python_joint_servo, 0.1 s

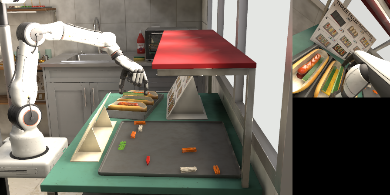R joints -48 5 100 -60 75 51, 512 328 88, -1 -9 -100, 98 -19 1, 78, tips 21 -2 177, 21 131 178, 9 64 89, -14 61 79, -31 60 72. Torso joints 341. Base. Camera 720 -1406 540, -8 96 -27, 100 8 -2
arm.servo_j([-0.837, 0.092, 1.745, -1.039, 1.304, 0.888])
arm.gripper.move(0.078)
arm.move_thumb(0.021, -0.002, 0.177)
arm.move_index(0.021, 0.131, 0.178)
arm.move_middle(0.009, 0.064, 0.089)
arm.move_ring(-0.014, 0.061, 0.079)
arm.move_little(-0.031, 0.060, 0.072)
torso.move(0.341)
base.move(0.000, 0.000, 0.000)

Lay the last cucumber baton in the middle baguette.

arm.servo_j([-0.834, 0.091, 1.746, -1.033, 1.298, 0.887])
arm.gripper.move(0.063)
arm.move_thumb(0.020, 0.005, 0.178)
arm.move_index(0.021, 0.124, 0.179)
